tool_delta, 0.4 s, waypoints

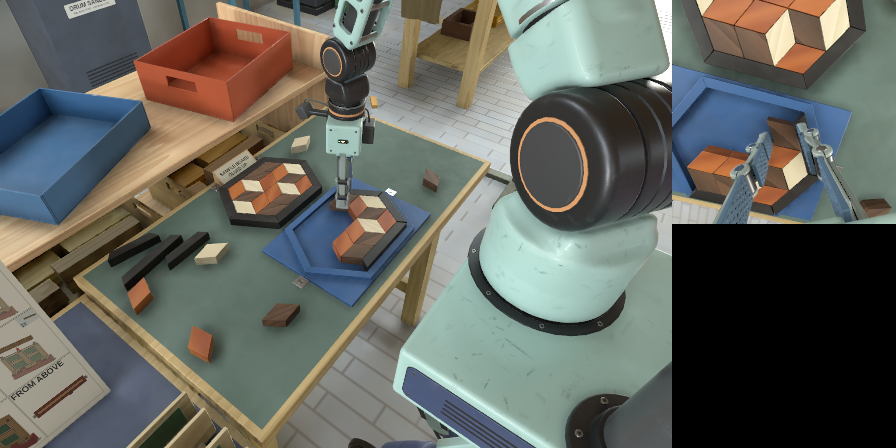R 17 583 671, -1 100 -1, 12 1 99, 39. Base. Camera 1343, 0 71 70, 100 0 0

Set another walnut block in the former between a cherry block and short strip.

R501499498500500499501 B500500500
